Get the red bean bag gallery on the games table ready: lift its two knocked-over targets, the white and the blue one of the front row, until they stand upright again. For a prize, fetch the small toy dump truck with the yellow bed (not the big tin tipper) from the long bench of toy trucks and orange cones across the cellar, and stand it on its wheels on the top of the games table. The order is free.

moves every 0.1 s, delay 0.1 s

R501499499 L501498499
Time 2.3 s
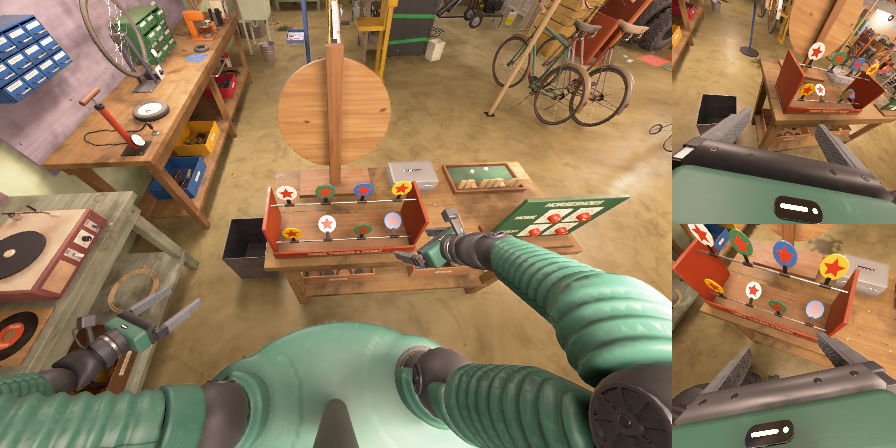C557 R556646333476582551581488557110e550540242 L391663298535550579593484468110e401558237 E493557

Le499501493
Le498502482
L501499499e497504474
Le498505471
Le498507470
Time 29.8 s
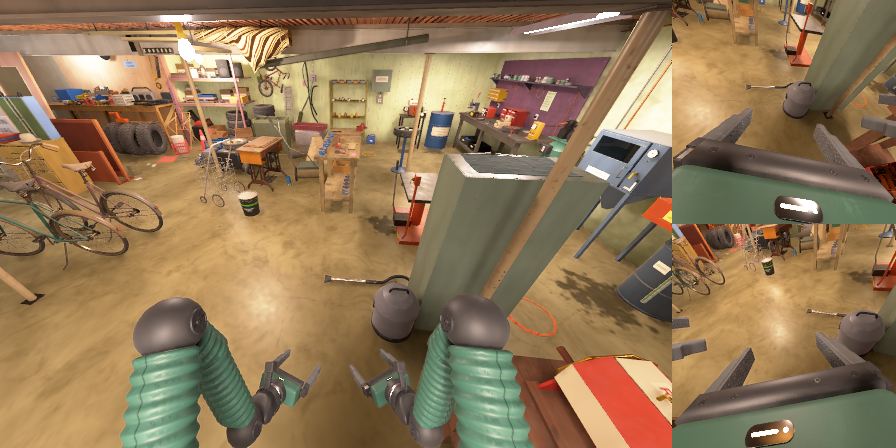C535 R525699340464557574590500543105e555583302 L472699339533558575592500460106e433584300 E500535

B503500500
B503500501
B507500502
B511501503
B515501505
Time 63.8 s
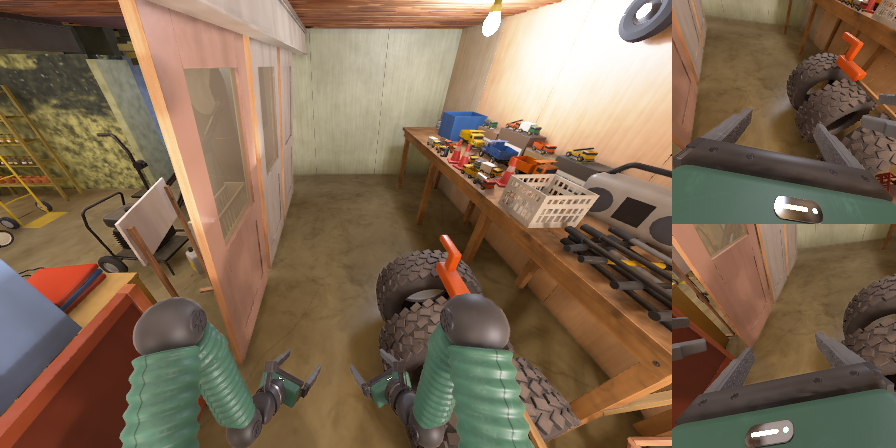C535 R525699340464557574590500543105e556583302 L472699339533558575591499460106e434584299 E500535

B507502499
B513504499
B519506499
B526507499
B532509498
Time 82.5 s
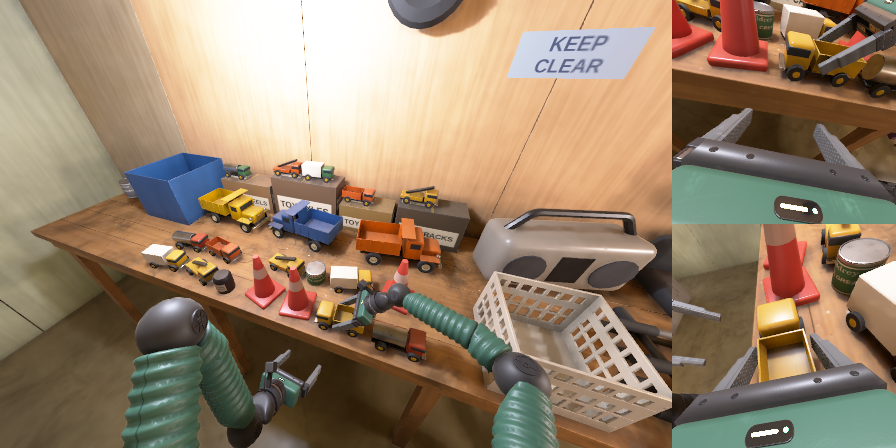C535 R500690375430569517524500597088e594628301 L472699340533558575592500460106e433585301 E500535

hold
hold
R500487499
R499475499
R499462498e502483498
R500455497500501500500e502480498
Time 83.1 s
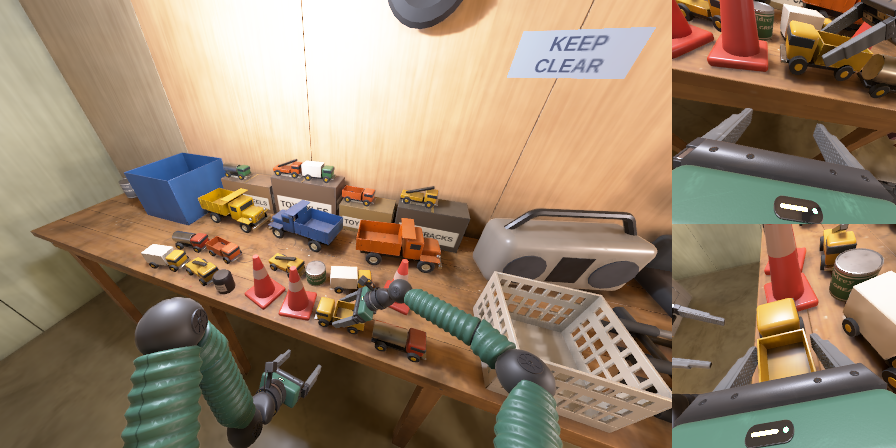C535 R500681375430569517524500597088e595623301 L472699340533558575591500460106e433584301 E500535

R502455496501505501500e507475493
R503461494502509501500e511471488
R504473492502513502500
R505482491502516503500
R505489490502517503500e504456481
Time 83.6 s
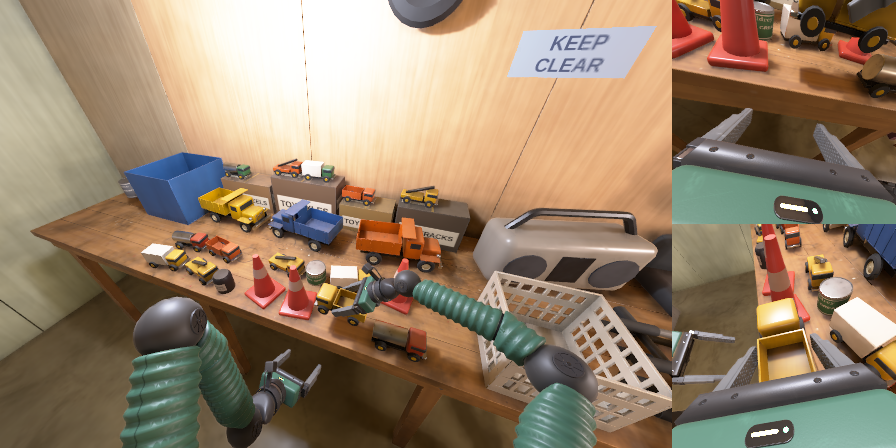C535 R502665373433567532542499591088e600607294 L472699340533558575591500460106e433584301 E500535

R505492489502517502500e491442482
R504495488501516502500e473431483
R503496487501516503500
R505495489502517502500
R506494491502518502500
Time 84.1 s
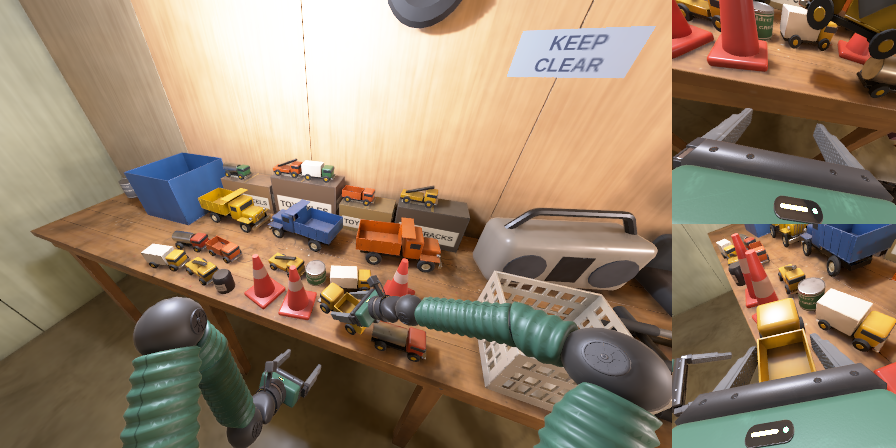C535 R504664368442563551565500576088e590579286 L472699340533558575592500460106e433584301 E500535

R507493492503518502500e447463486
R507493491503517502500e457475487
R508494491502516501500e468483489
R507495491502515501500e477489492
R505497492501511501500
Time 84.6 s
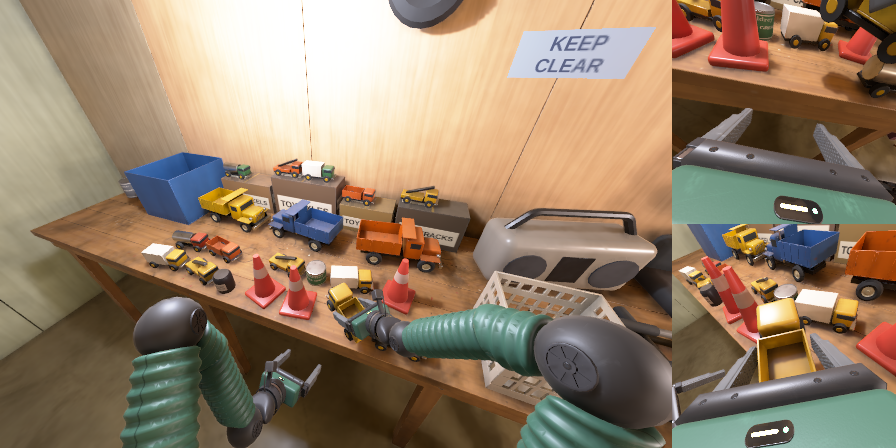C535 R509661364460558571587499549088e563558277 L472699340533558575592499460106e434584301 E500535

R504498494501507501500
R502498497501504501500
hold
hold
hold
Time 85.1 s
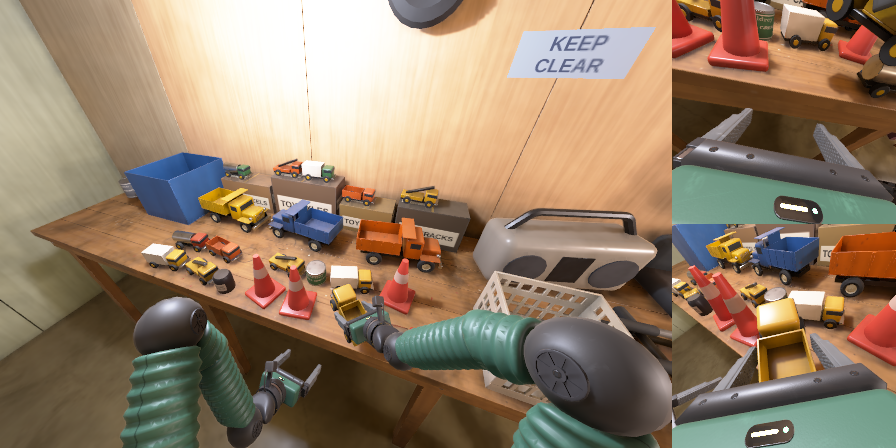C535 R510661362465557574590500543088e560557276 L472699340533558575592499460106e434584301 E500535

B499500499
B494499495
L500498498 B487499489
B480498484
B473497478
B466496473
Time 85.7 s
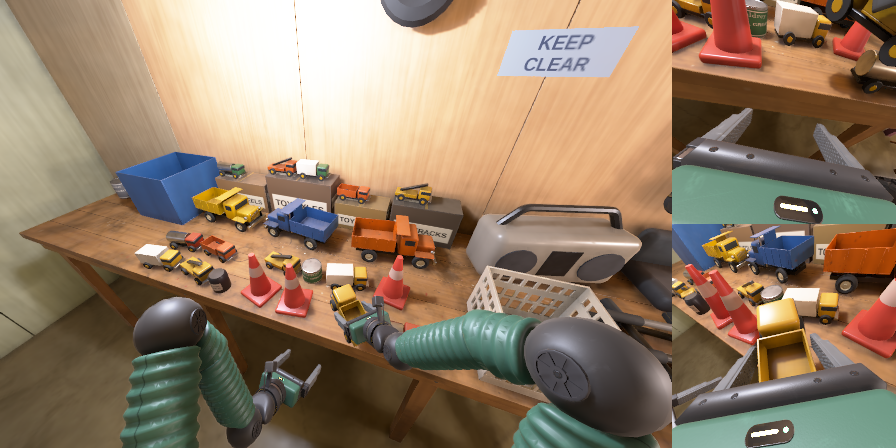C535 R510662362465558574590500543088e562557272 L473699339533558575591499460106e435584298 E500535

B460496468
B455496463
B450496459
B445496456
B440495452
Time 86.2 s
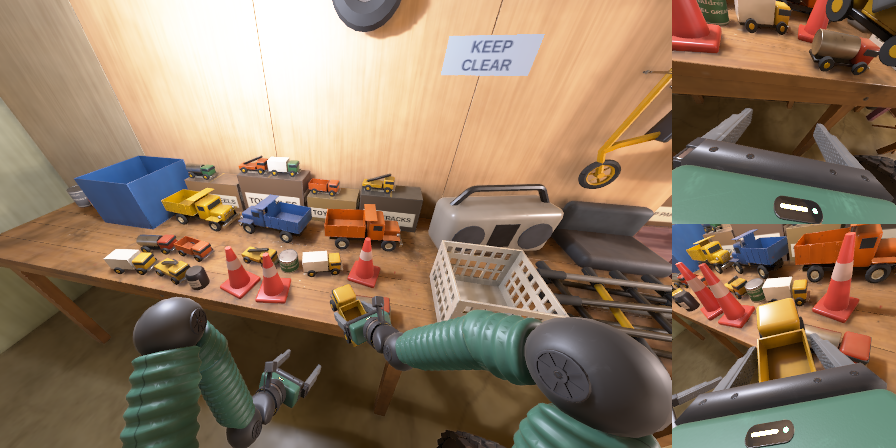C535 R510662362465557574590500543088e560557275 L472699339533558575592500460106e433584300 E500535

B436495449
B434495446
B432495444
B430495443
B428495442
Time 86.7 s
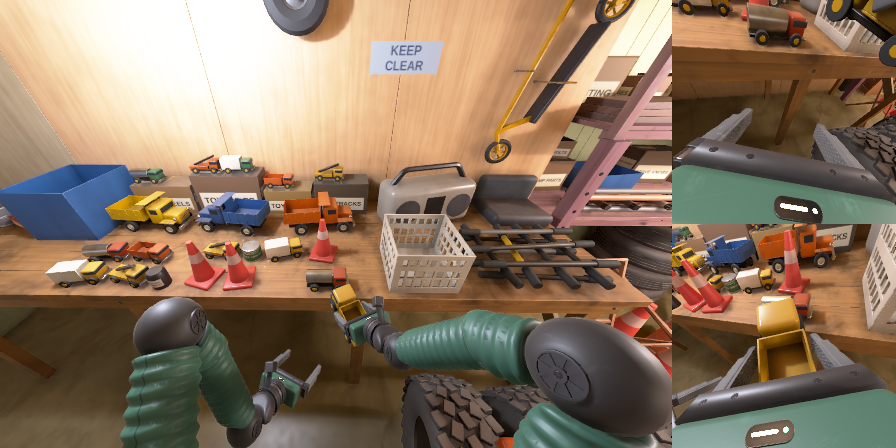C535 R510661362465557574590500543088e560557276 L472699340533558575592500460106e433584301 E500535

B428495442
R497497497 B429495442
B430495443
B431495445
B434495447
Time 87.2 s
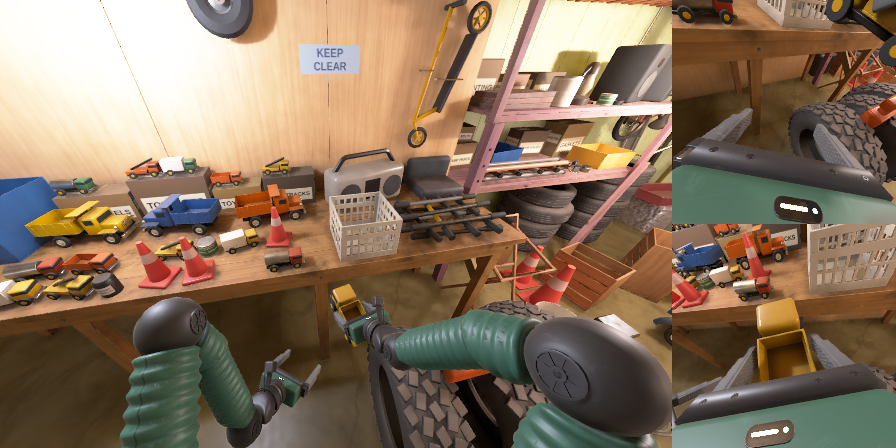C535 R510661362465557574590500543088e561557271 L472699340533558575592500460106e434584299 E500535

B437496449
B441496452
B445496455
B450496459
B455496463
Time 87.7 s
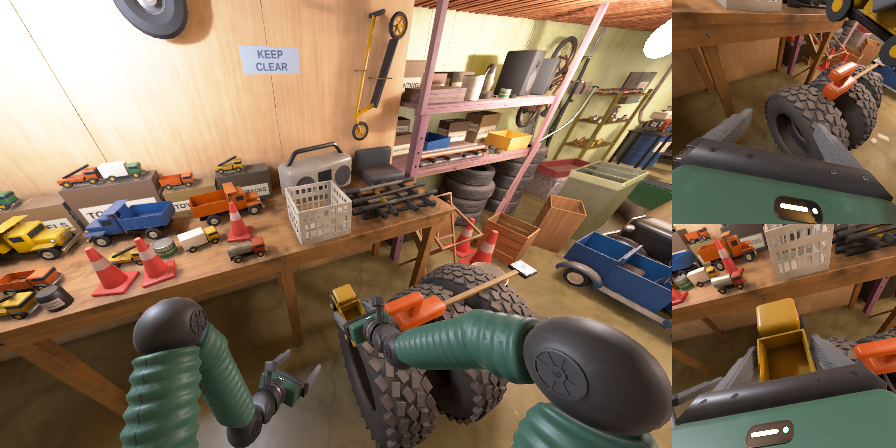C535 R510661363465557574590500543088e560558274 L472699340533558575592500460106e434584300 E500535

B461496468
B467496473
B473497478
B480498484
B487499490
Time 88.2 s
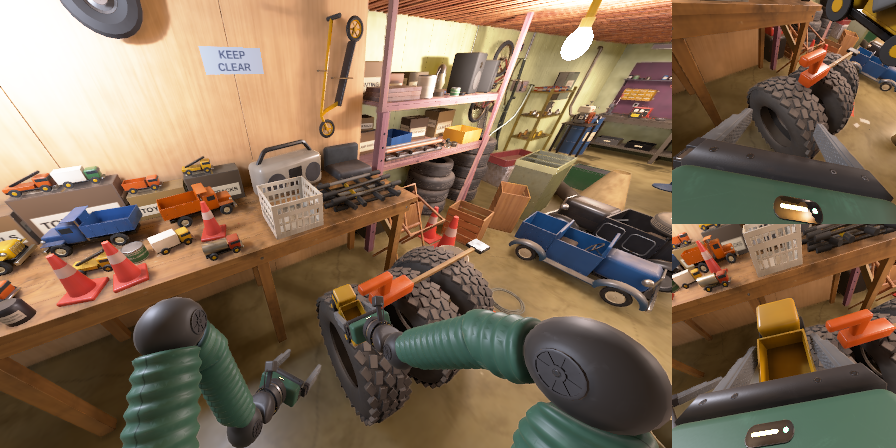C535 R510661363465557574590500543088e560558276 L472699341533557575592500460106e433584301 E500535

B494499495
B500498495
B504493488
B508487478
B511480468
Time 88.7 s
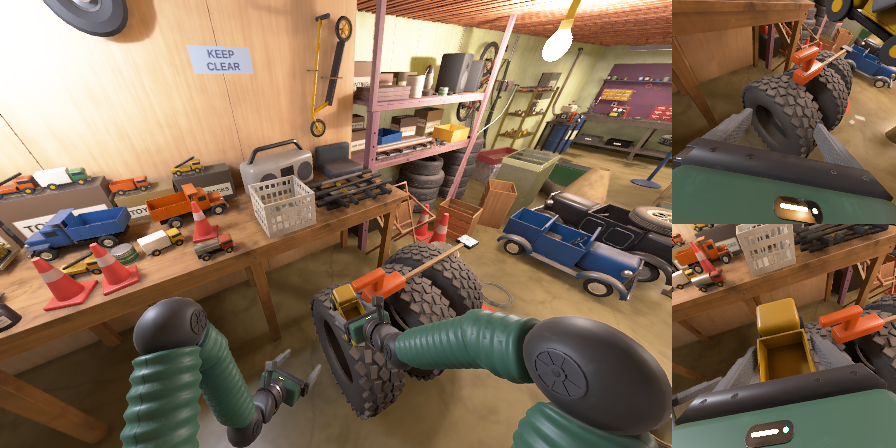C535 R511661363465558574590499543088e564558277 L473699340534557575591499460106e438584303 E500535

B514474458
B516469448
B519465440
B521461434
B522457429
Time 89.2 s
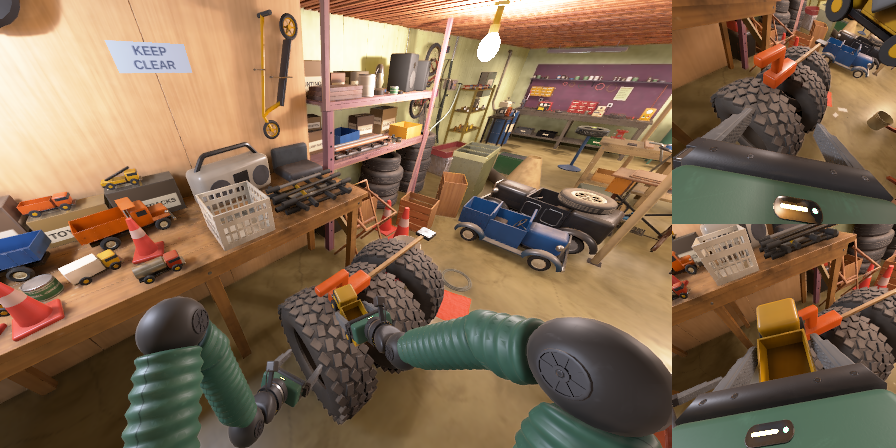C535 R512661363465557574590500543088e567558276 L474699340533557575591499459106e440584304 E500535

B523455425
B523454422
B523453421
B524453422
B523454424
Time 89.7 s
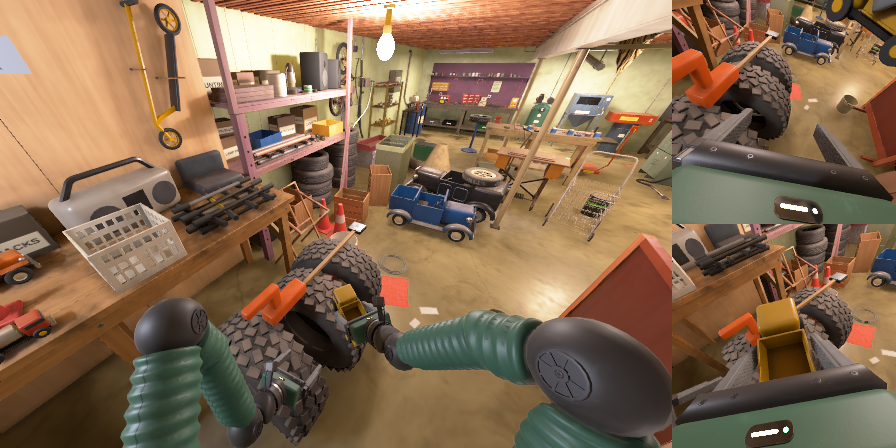C535 R511662362465557574590500543088e562557275 L473699340533558575591499460106e435584300 E500535

B522456427
B521459432
B519464439
B517468446
B514473455
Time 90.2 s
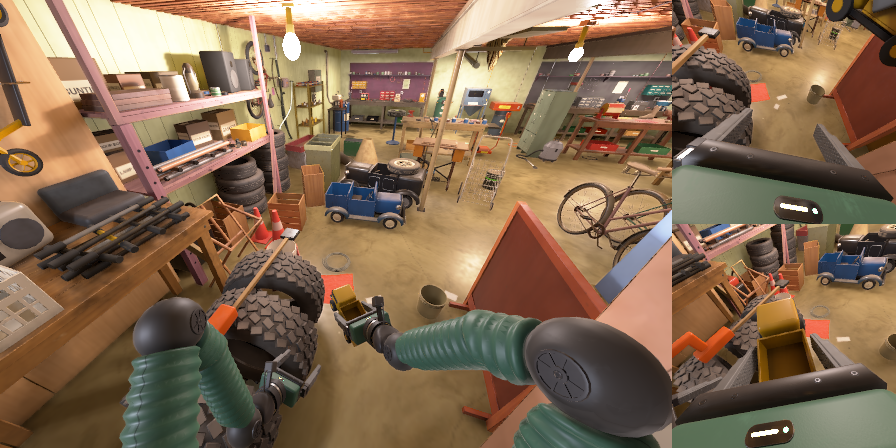C535 R509662362465557574590500543088e561557275 L472699339533558575592500460106e435584302 E500535

B511479464
B508485474
B505491485
hold
hold
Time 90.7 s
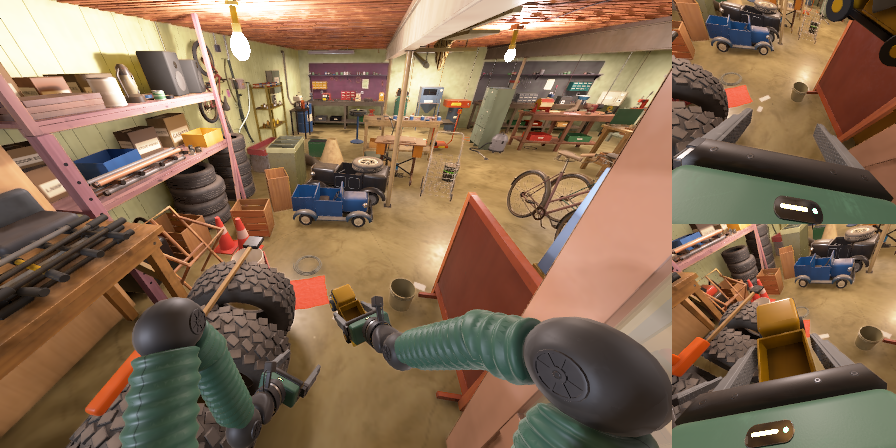C535 R509662362464557574590500543088e557557275 L471699340533558575592500460106e431584300 E500535

hold
hold
hold
hold
hold
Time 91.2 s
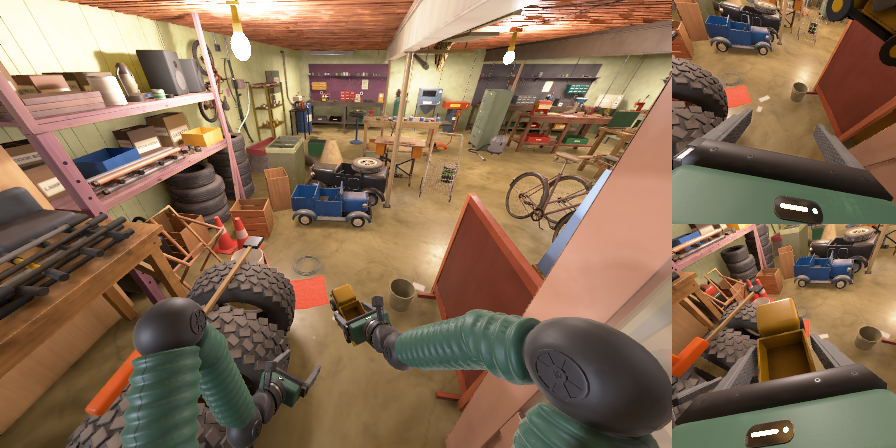C535 R510661362465557574590500543088e561557276 L473699340533557575591499460106e434584301 E500535

hold
hold
hold
hold
B504499500
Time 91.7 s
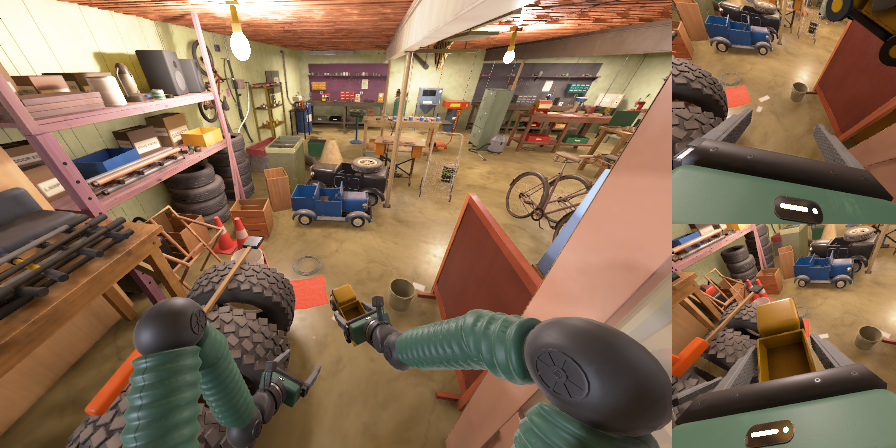C535 R510661362465557574590500543088e560557276 L472699340533557575592500460106e433584301 E500535

B510499500
B516498499
B521497499
B527496499
B533495498
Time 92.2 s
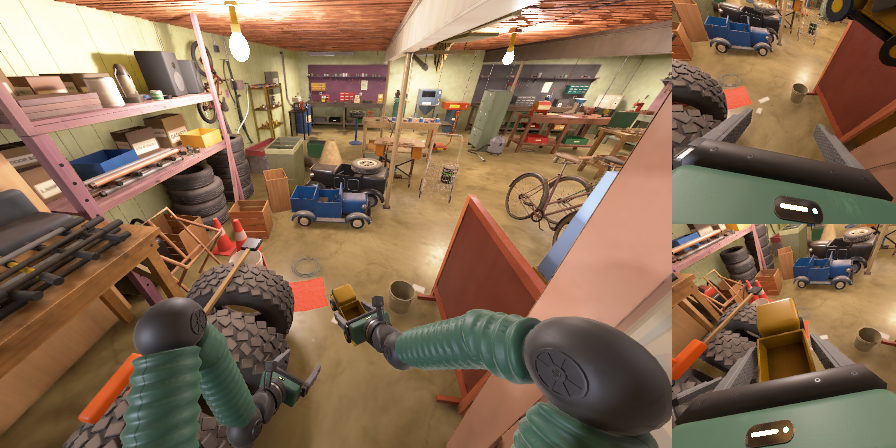C535 R510661363465557574590500543088e561558279 L472699341533557575592499460106e434584304 E500535

B539494498
B543494498
B548493498
B552492498
B556492498
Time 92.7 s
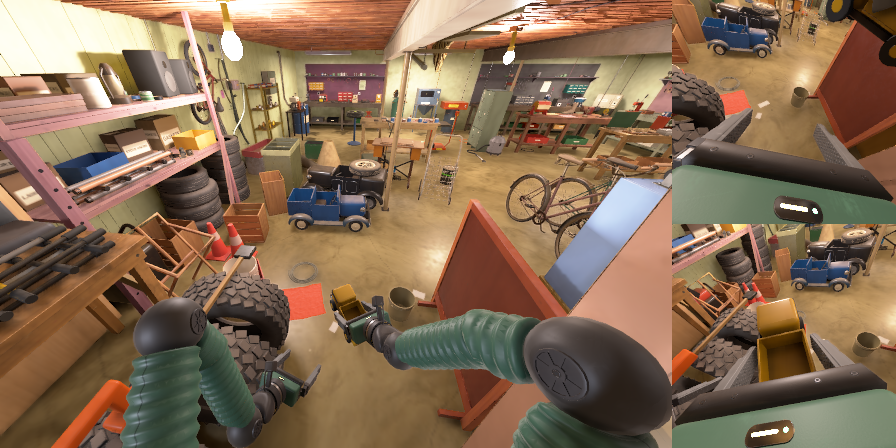C535 R510661363465557574590500543088e561558280 L472699341533557575592500460106e434584305 E500535

B560492497
B563491497
B566490497
B568490497
B570490497
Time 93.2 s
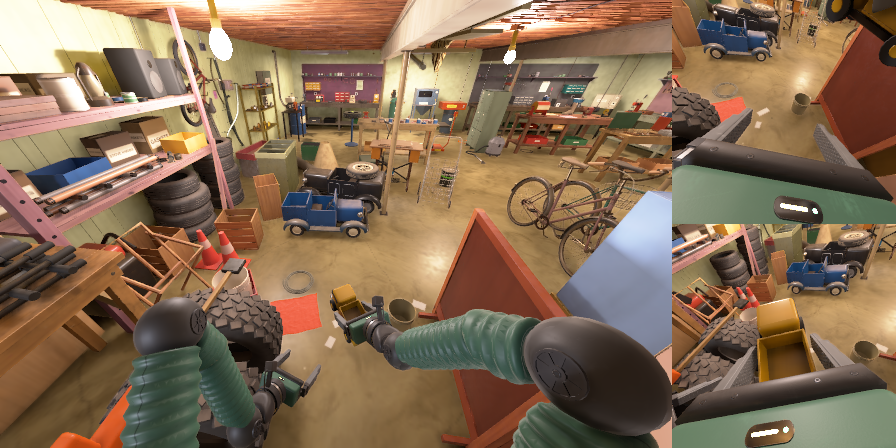C535 R510661363465557574590500543088e561558277 L472699340533557575592499460106e434584301 E500535

B571490497
B572489497
B572489497
B572490497
B571490497
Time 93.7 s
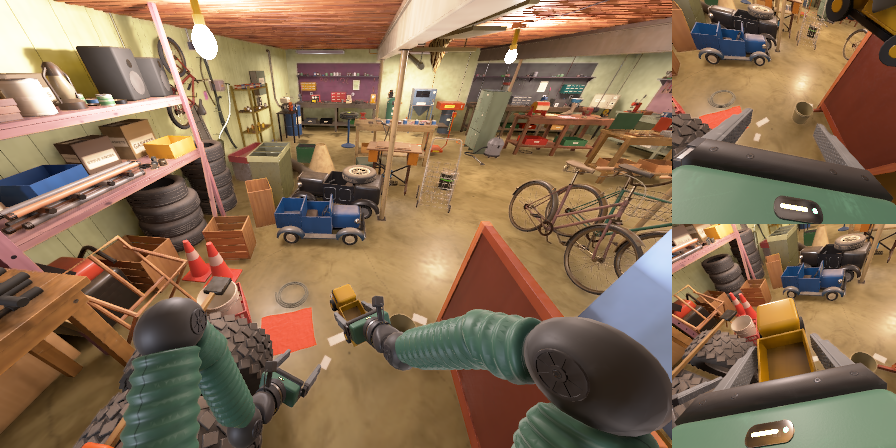C535 R510661362465557574590500543088e561557280 L472699340533558575592499460106e434584305 E500535

B570490497
B568490497
B566490497
B563490497
B560491497
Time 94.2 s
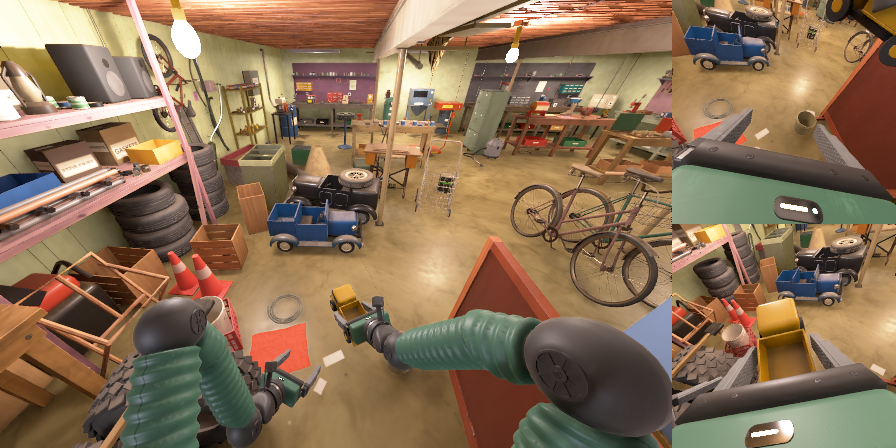C535 R510662362465557574590500543088e560557276 L472699340533558575592499460106e434584300 E500535

B557492498
B553493498
B549493498
B544494498
B539494498
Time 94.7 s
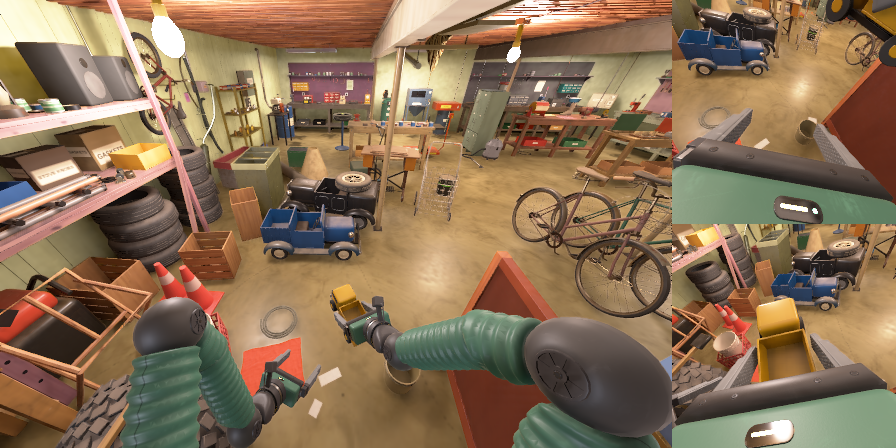C535 R510662362465557574590500543088e561557277 L472699339533558575592499460106e434584302 E500535

B533495498
B528496499
B523497499
B517497499
B510498500
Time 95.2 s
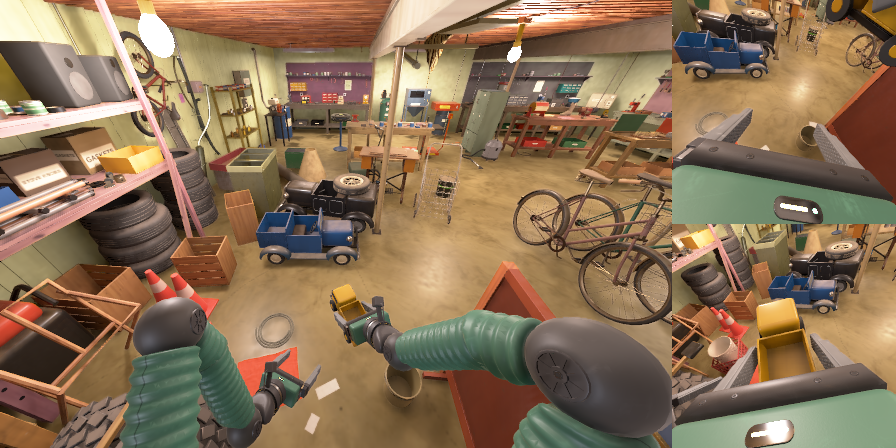C535 R510662362465557574590500543088e560557275 L472699339533558575591500460106e433584300 E500535

B505500500
B503501500
B507501499
B514501499
B520502499
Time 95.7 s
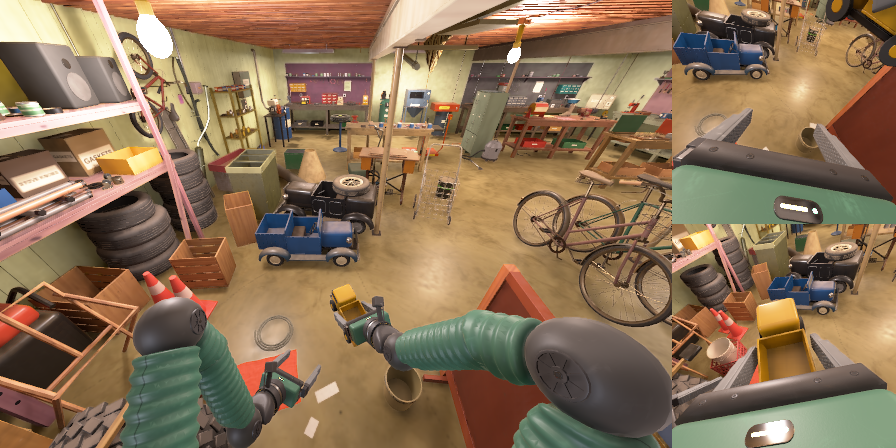C535 R510661363465557574590500543088e560557277 L472698340533557575592500460106e433584302 E500535

B526504498
B533505497
B539505497
B543505497
B548506497
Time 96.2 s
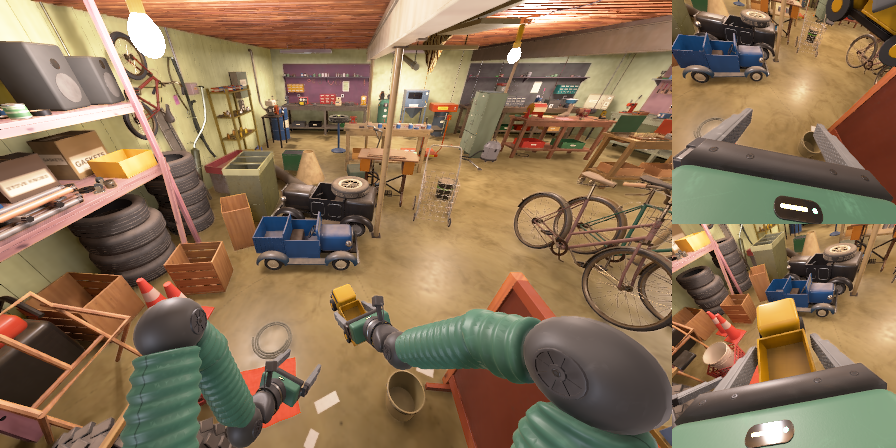C535 R510661363465557574590500543088e560558279 L472699340533557575592500460106e433584304 E500535

B553507496
B557507496
B560507496
B564508496
B567509495
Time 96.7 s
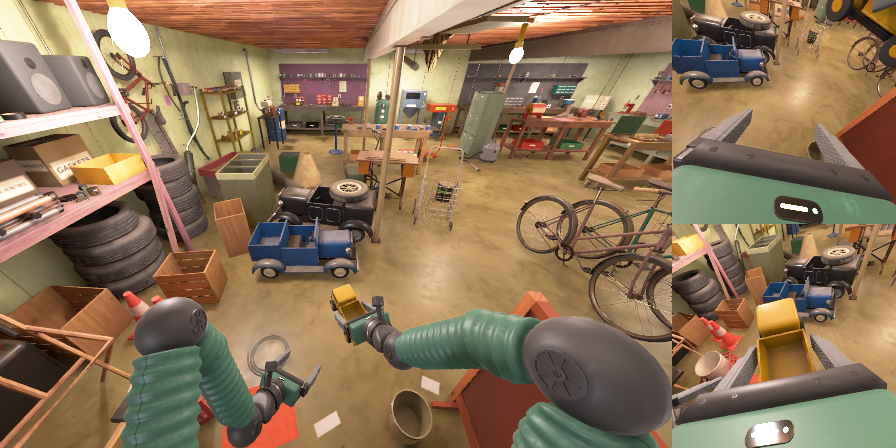C535 R510661363465557574590500543088e560558280 L472699340533558575592500460106e433584305 E500535

B569509495
B570509495
B571509495
B572509495
B572508495
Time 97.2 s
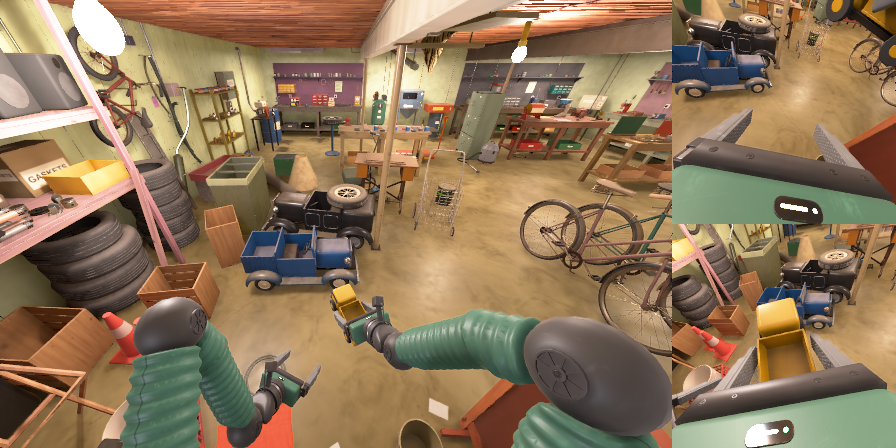C535 R510661362465557574590500543088e560557280 L472699340533558575592499460106e433584305 E500535

B571508495
B570509495
B569509495
B566508495
B563508495
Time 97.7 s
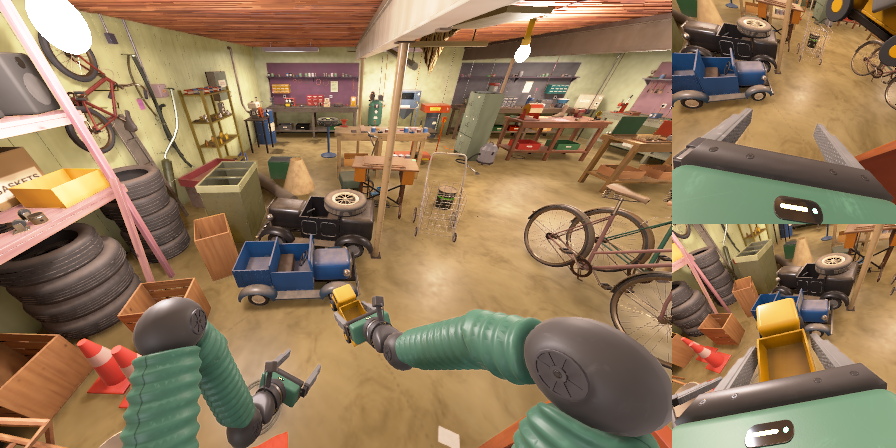C535 R510661362465557574590500543088e560557276 L472699340533558575592500460106e433584301 E500535

B560508496
B556507496
B551506496
B547506497
B542505497
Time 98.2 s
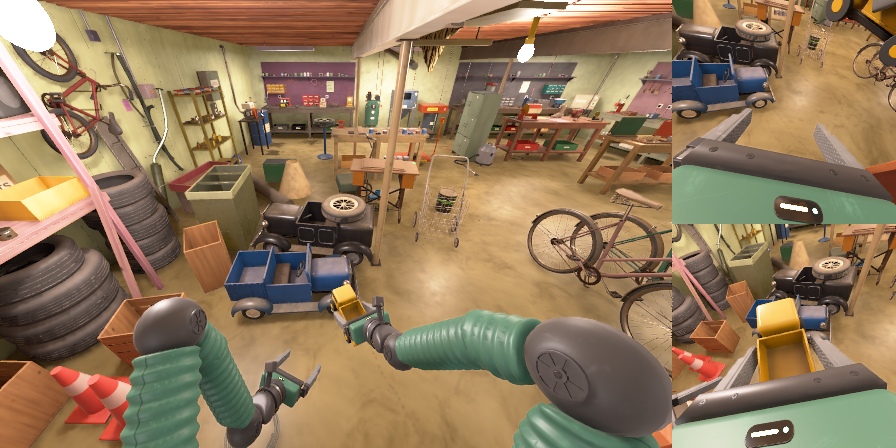C535 R510662362465558574590500543088e560557277 L472699339533558575591499460106e434584302 E500535

B537505497
B531504498
B525503498
B519502499
B512502499
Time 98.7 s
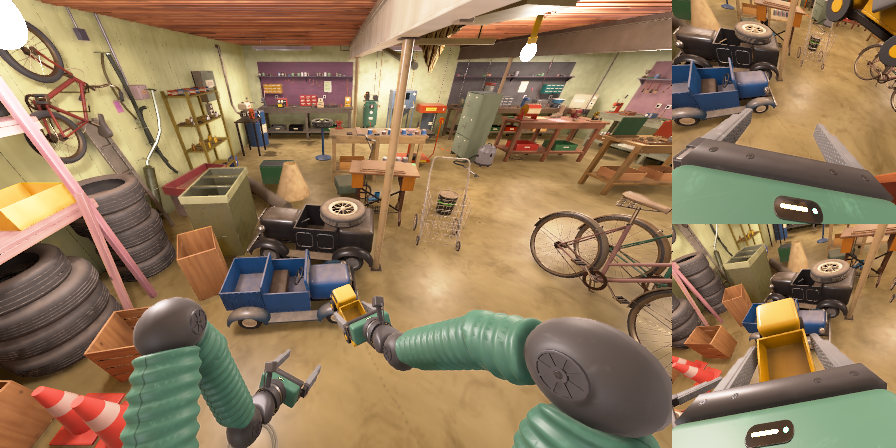C535 R510662362465558574590500543088e561557275 L472699339533558575591499460106e434584300 E500535

B506501499
B504500498
B508500495
B515501489
B523501483
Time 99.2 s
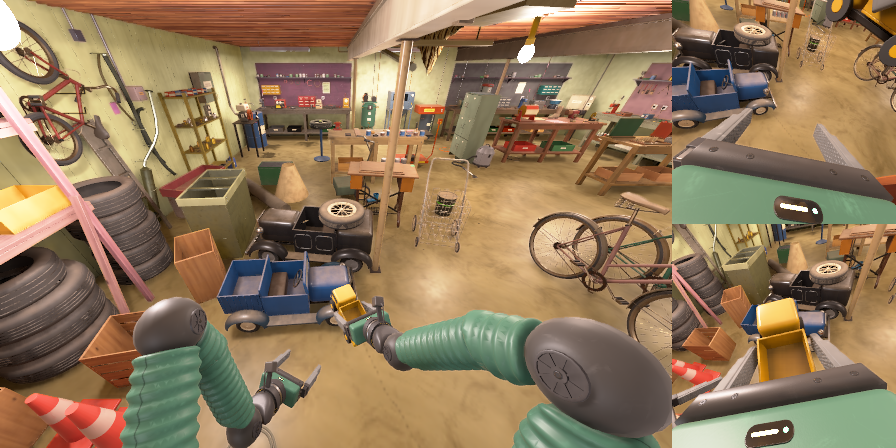C535 R510661363465557574590500543088e561557279 L472698341533557575592500460106e434584304 E500535

B531501478
B539501473
B545501468
B551500464
B556500460
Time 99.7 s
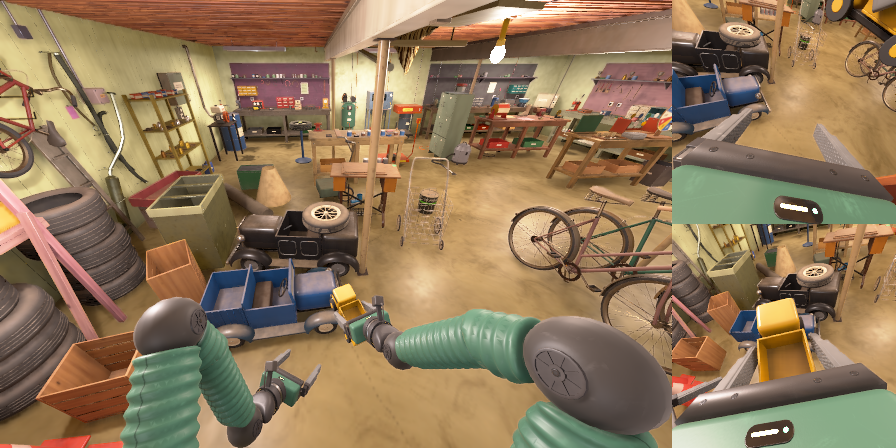C535 R510661363465557574590500543088e561558277 L473699341533557575592499460106e434584302 E500535

B561500456
B564500454
B567500452
B569500450
B571499449
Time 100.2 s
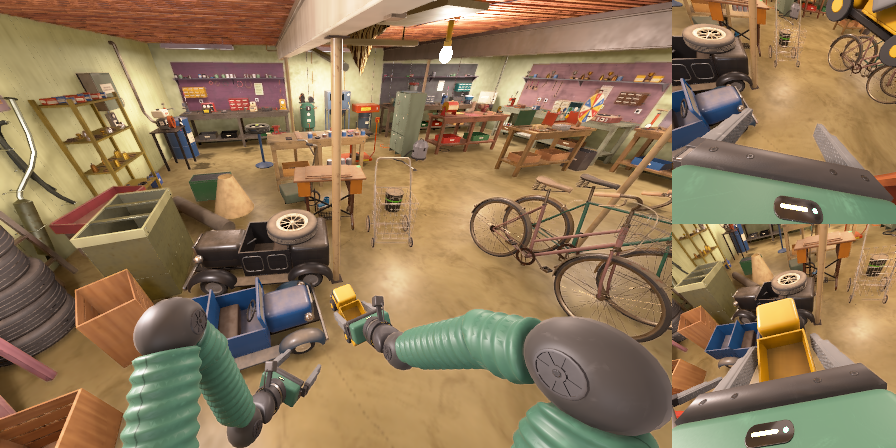C535 R510661363465557574590500543088e561558277 L473699340533557575592499460106e434584301 E500535

B571499449
B570500450
B568500451
B566500453
B563500455
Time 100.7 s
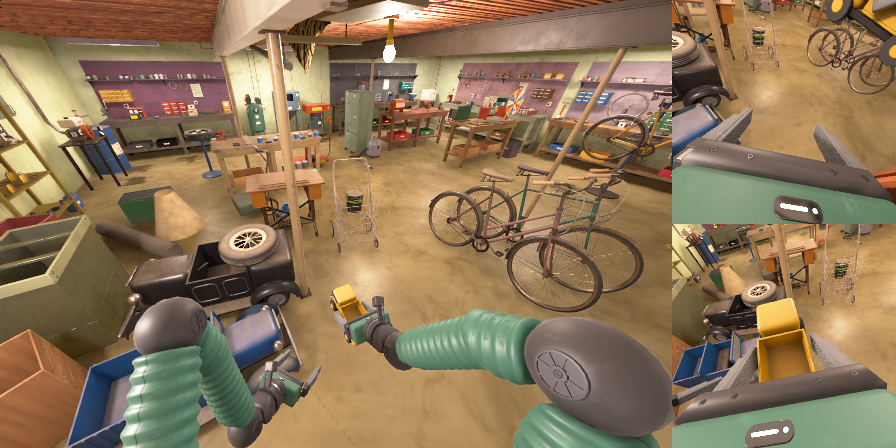C535 R511662362465557574590500543088e562557278 L473699340533558575591499460106e436584305 E500535

B559500458
B554500461
B548501465
B542501470
B535500475
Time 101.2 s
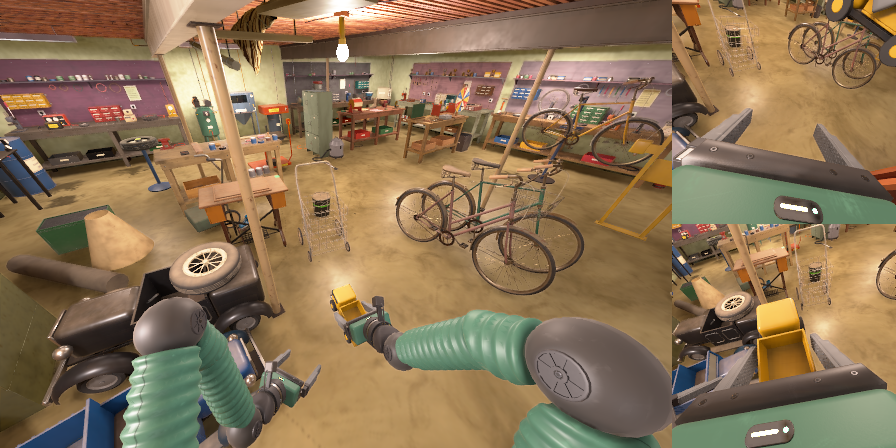C535 R510662362465558574590500543088e561557276 L472699339533558575591499460106e434584302 E500535

B528500480
B520501485
B512501491
B505500496
B503499499
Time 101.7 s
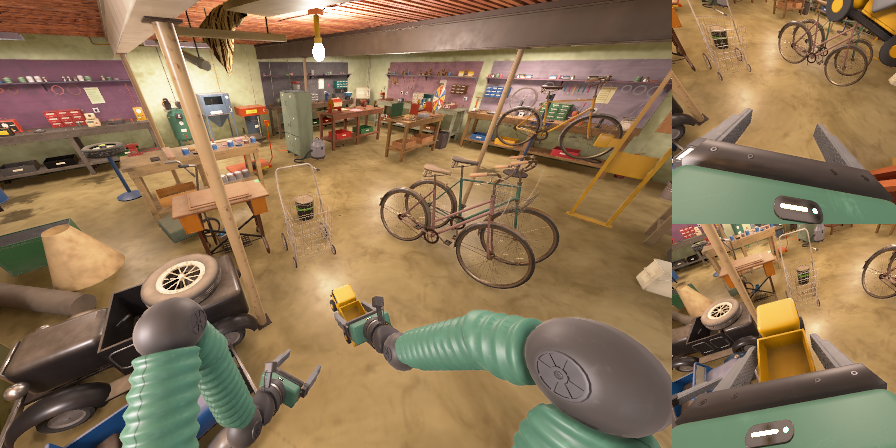C535 R510662362465558574590500543088e560557274 L472699339533558575592499460106e433584299 E500535

B505499501
B508498501
B512497501
B516496501
B520495501
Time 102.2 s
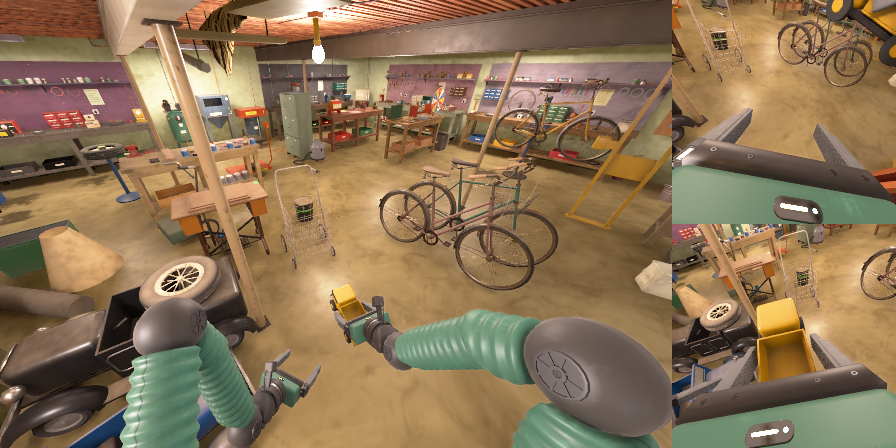C535 R510661363465557574590500543088e561558277 L472699341533557575592499460106e434584302 E500535

B524494501
B527493502
B530493502
B534492502
B537491502
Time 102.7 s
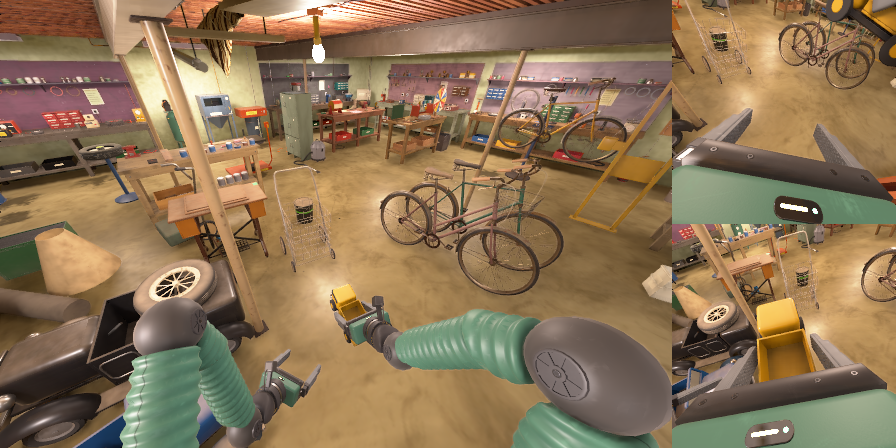C535 R510661363465557574590500543088e560558277 L472699340533557575592500460106e434584302 E500535

B540490502
B543489502
B546488502
B548488503
B551488503
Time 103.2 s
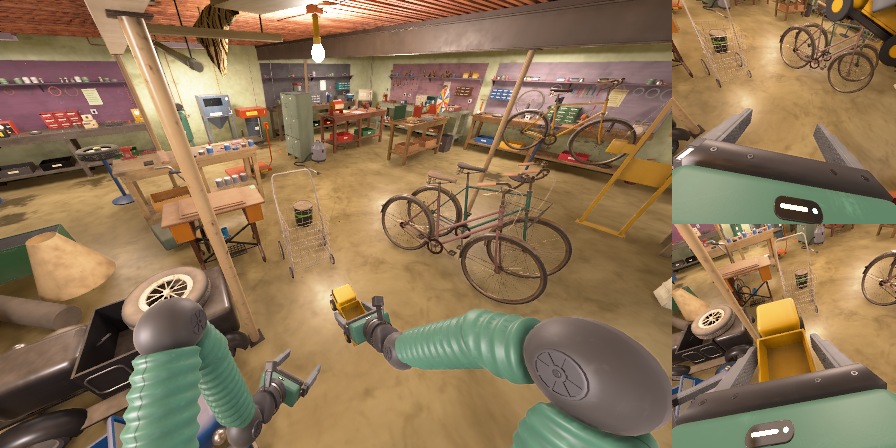C535 R510661363465557574590500543088e561557279 L472699340533557575592499460106e434584304 E500535

B554487503
B557486503
B559485503
B561485503
B563484504
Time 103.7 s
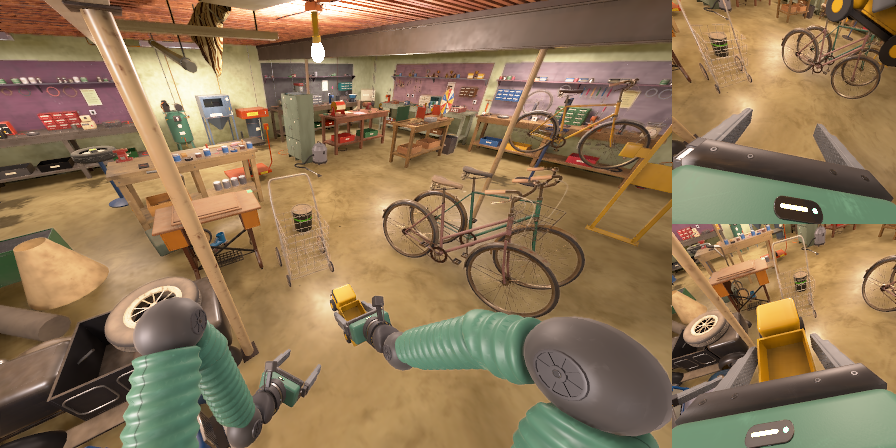C535 R510661363465557574590500543088e561557280 L472699340533557575592499460106e435584305 E500535

B565484504
B566484504
B568484504
B569483504
B570482503
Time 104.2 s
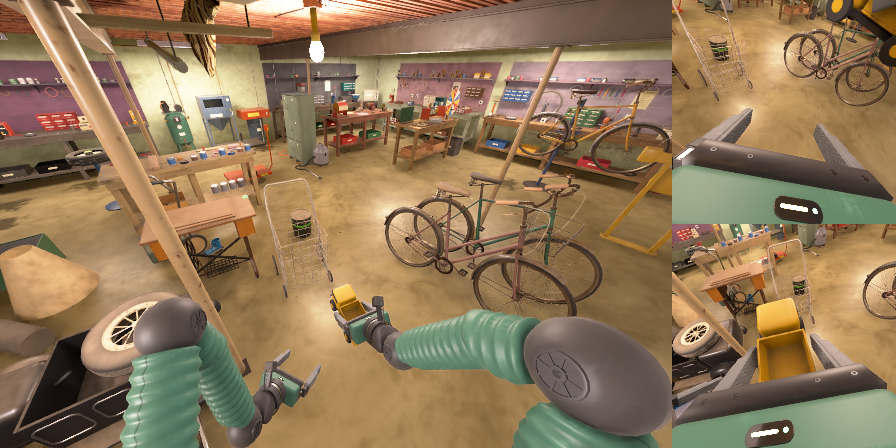C535 R510661363465557574590500543088e560557276 L472699340533557575592500460106e433584301 E500535

B571482503
B572482504
B573482504
B573482504
B573482504
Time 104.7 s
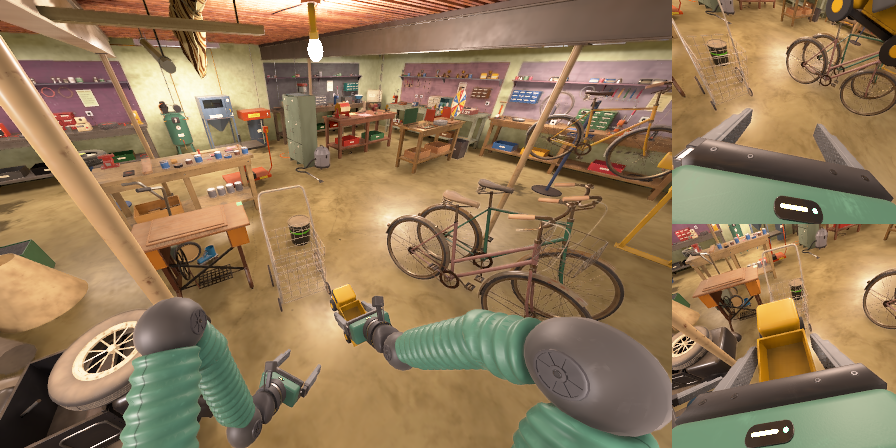C535 R510661362465557574590500543088e561557280 L472699340533557575592500460106e434584305 E500535

B573482504
B574482504
B573483504
B572483504
B572482504
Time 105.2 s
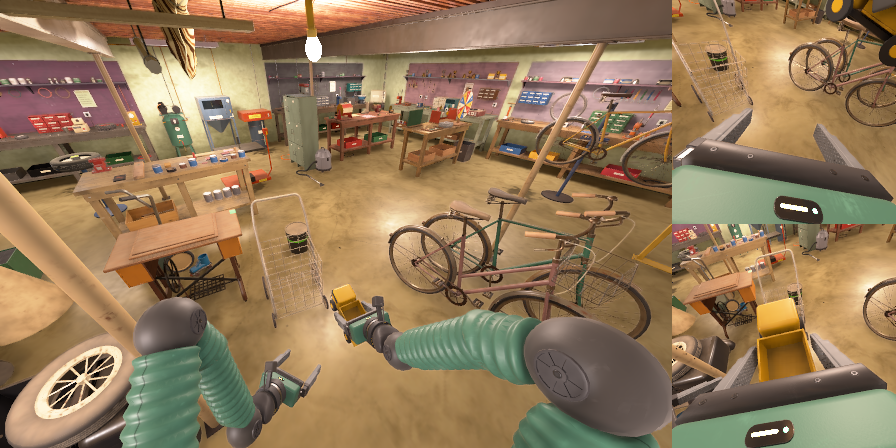C535 R510661362465557574590500543088e560557276 L472699340533558575592500460106e433584301 E500535

B571482504
B570483504
B568483504
B567484504
B566484504
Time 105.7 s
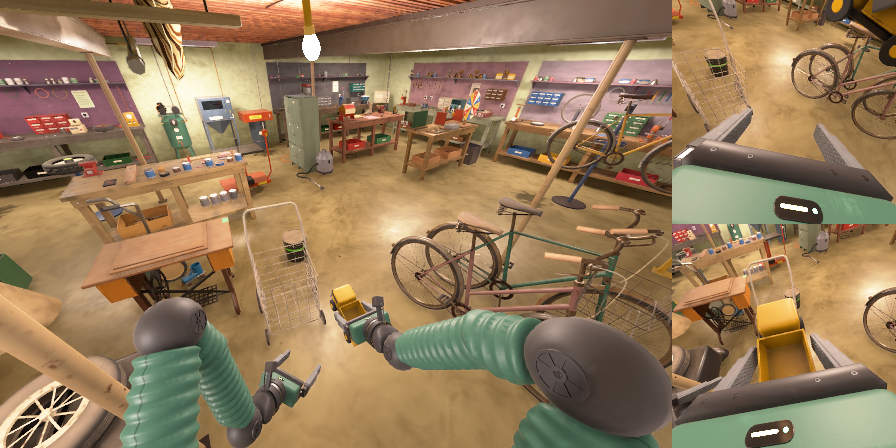C535 R510662362465557574590500543088e561557279 L472699340533558575592500460106e434584304 E500535

B564484503
B561485503
B559486504
B558486504
B556486503
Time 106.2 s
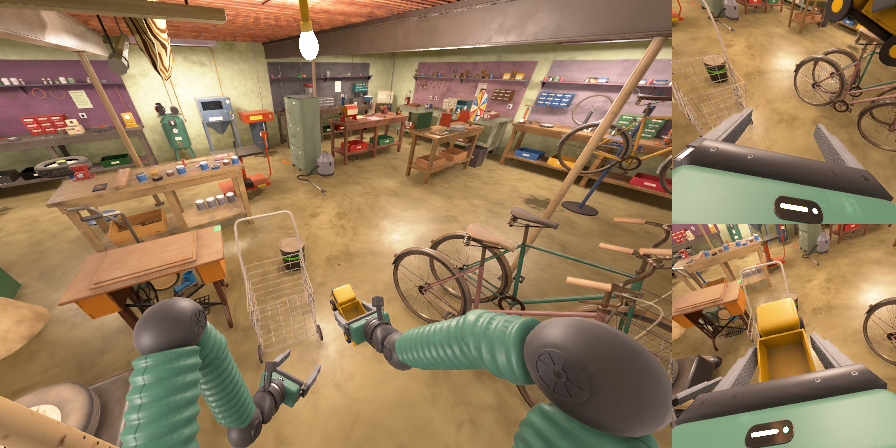C535 R510661362465557574590500543088e561557279 L472699340533558575592500460106e434584304 E500535

B553487502
B550487503
B547488503
B544489502
B541490502
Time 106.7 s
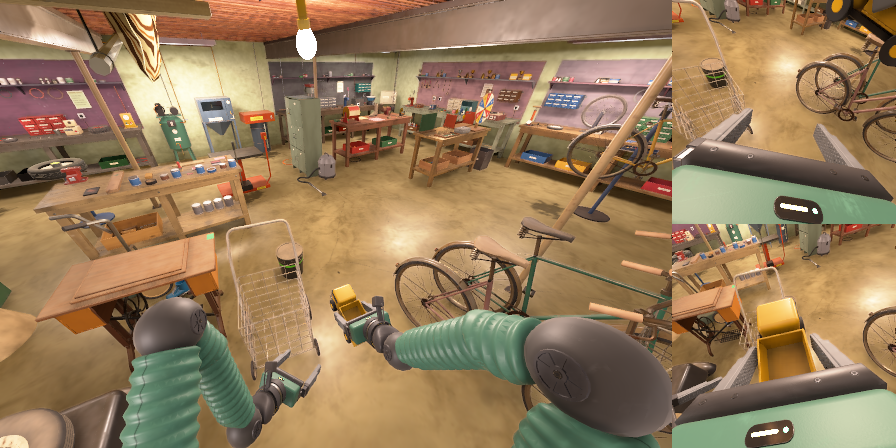C535 R510662362465557574590500543088e560557275 L472699340533558575592499460106e433584300 E500535

B538491502
B535491502
B532492502
B529493502
B525494501
